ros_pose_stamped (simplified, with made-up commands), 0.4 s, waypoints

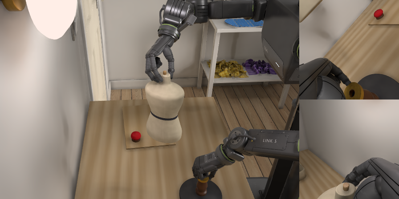R 526 223 426, -23 53 -82, 92 40 0, 22, tips 12 22 104, 20 55 106, 5 58 105, -9 36 47, -18 35 43. L 398 303 97, 0 1 -100, -99 17 0, 16, tips 15 -19 104, 13 -59 105, 6 -37 53, -8 -35 48, -18 -35 43. Base. Camera 594 969 880, -3 -81 -58, -100 4 0
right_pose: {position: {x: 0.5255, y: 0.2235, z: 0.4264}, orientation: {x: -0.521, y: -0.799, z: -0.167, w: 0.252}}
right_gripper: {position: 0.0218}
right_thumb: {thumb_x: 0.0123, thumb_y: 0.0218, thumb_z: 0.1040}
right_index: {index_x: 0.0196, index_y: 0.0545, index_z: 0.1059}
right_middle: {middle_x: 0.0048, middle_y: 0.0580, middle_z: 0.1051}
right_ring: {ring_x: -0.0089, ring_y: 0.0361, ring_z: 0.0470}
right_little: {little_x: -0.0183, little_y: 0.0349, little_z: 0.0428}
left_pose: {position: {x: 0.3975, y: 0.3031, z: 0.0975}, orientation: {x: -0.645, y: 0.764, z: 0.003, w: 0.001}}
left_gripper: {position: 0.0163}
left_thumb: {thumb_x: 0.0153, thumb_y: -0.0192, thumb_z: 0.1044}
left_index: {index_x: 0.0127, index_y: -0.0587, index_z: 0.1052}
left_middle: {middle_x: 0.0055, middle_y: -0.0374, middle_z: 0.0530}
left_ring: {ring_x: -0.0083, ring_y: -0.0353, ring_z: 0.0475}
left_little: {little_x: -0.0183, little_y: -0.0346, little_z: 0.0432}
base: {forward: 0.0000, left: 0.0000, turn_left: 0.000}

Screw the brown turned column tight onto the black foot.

right_pose: {position: {x: 0.5253, y: 0.2233, z: 0.4270}, orientation: {x: -0.520, y: -0.798, z: -0.168, w: 0.252}}
right_gripper: {position: 0.0074}
right_thumb: {thumb_x: 0.0136, thumb_y: 0.0349, thumb_z: 0.1002}
right_index: {index_x: 0.0186, index_y: 0.0470, index_z: 0.1039}
right_middle: {middle_x: 0.0052, middle_y: 0.0524, middle_z: 0.1028}
right_ring: {ring_x: -0.0091, ring_y: 0.0364, ring_z: 0.0469}
right_little: {little_x: -0.0178, little_y: 0.0345, little_z: 0.0436}
left_pose: {position: {x: 0.3909, y: 0.2979, z: 0.1208}, orientation: {x: -0.646, y: 0.763, z: 0.000, w: -0.003}}
left_gripper: {position: 0.0193}
left_thumb: {thumb_x: 0.0152, thumb_y: -0.0167, thumb_z: 0.1044}
left_index: {index_x: 0.0124, index_y: -0.0602, index_z: 0.1052}
left_middle: {middle_x: 0.0055, middle_y: -0.0369, middle_z: 0.0536}
left_ring: {ring_x: -0.0084, ring_y: -0.0354, ring_z: 0.0473}
left_little: {little_x: -0.0180, little_y: -0.0347, little_z: 0.0433}
